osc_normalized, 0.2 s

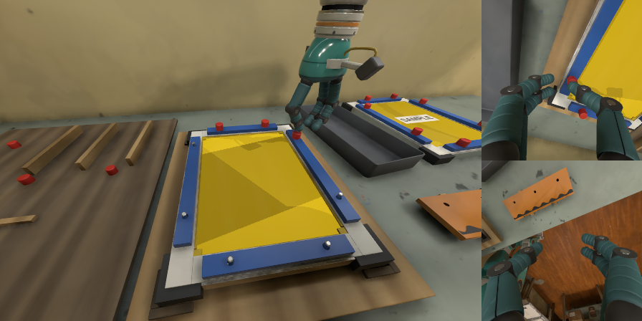R 332 -427 202, 0 0 -100, 1 -100 0, 60, tips 0 -39 145, 12 38 146, -12 38 146. L 518 -57 81, -1 1 -100, -64 77 2, 20, tips 0 18 144, 12 -20 146, -12 -20 147. Base. Head 12 41. Camera 188 17 247, 74 15 -66, 20 -98 0

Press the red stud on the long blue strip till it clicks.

[0.000, 0.000, 0.000, 0.000, 0.000, 0.000, 0.05, 0.000, 0.000, 0.000, 0.000, 0.000, 0.000, 0.000, 0.000, 0.000, 0.000, 0.010, 0.087, 0.000, 0.000, 0.000, 0.53, 0.000, 0.007, 0.002, 0.000, 0.000, 0.000, 0.000, 0.000, 0.000, 0.000, 0.000, 0.000, 0.000, 0.000]
